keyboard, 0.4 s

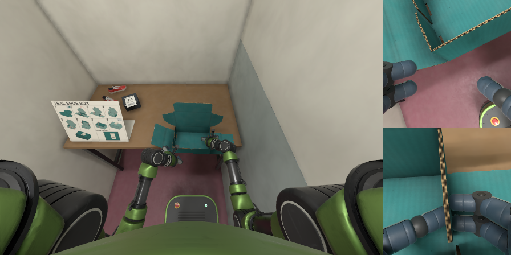R 128 828 452, 0 73 69, 100 0 0, 0, tips 0 -6 127, 12 9 131, -12 9 131. L -113 749 298, 0 81 58, 81 34 -47, 60, tips 0 39 137, 12 -38 139, -12 -38 139. Base. Head 0 57. Camera 857, 0 84 54, 100 0 0

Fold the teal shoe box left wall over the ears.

L> a69 f4 w14 i12 e21 j21
